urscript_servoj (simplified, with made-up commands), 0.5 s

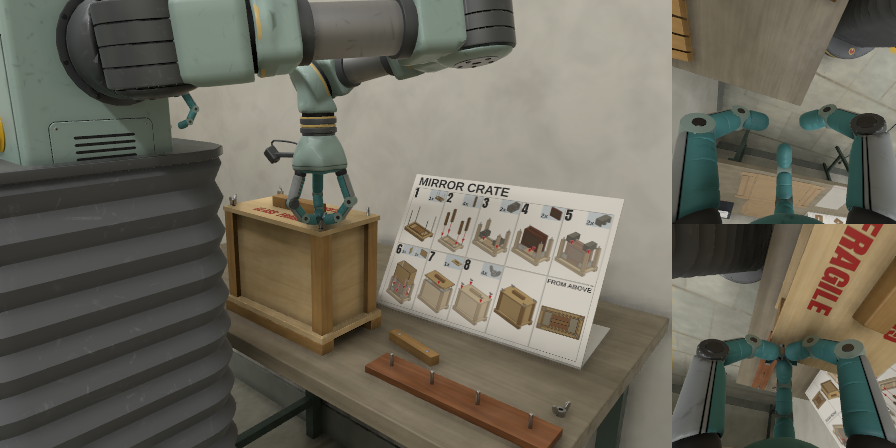R joints 97 35 -105 130 -122 95 -104, 364 -134 1033, -1 -3 -100, 99 -16 0, 10, tips 0 -14 131, 10 5 131, -11 7 132. L joints 123 73 -113 110 -118 117 -134, 403 420 1159, 0 0 -100, -66 -75 0, 37, tips 0 27 133, 23 -13 132, -23 -13 132. Torso joints 477. Base. Camera -227 -738 1261, 70 67 -26, 69 -72 -1
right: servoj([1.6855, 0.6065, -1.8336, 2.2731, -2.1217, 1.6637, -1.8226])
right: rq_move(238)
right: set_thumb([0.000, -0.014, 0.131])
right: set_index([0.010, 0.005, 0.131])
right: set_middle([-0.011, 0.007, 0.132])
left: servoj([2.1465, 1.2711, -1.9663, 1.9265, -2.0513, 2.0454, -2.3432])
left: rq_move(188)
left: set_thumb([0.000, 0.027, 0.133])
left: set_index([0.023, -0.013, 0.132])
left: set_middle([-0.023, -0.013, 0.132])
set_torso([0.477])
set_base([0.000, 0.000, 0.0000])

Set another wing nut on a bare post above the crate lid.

right: servoj([1.6841, 0.6059, -1.8354, 2.2702, -2.1235, 1.6623, -1.8238])
right: rq_move(255)
right: set_thumb([0.000, -0.011, 0.129])
right: set_index([0.009, 0.005, 0.131])
right: set_middle([-0.008, 0.002, 0.129])
left: servoj([2.1462, 1.2701, -1.9662, 1.9260, -2.0510, 2.0451, -2.3428])
left: set_thumb([0.000, 0.028, 0.133])
